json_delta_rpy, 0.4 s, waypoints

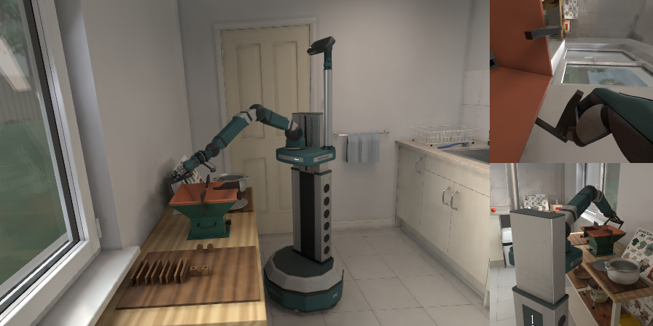R 894 0 273, 65 -46 -61, 71 64 28, 4, tips 16 36 124, 21 55 125, 4 56 125. Base. Camera 1502 1347 668, -59 -77 -23, -78 62 -6

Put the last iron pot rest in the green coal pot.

{"arm": {"position": {"x": -0.3, "y": 8.6, "z": -3.0}, "rotation": {"roll": -8.2, "pitch": 0.7, "yaw": 3.5}, "grip": 0.00, "thumb": {"thumb_x": 4.3, "thumb_y": 30.0, "thumb_z": -14.0}, "index": {"index_x": -2.3, "index_y": -23.9, "index_z": -12.2}, "middle": {"middle_x": 0.7, "middle_y": -9.2, "middle_z": -4.6}}}
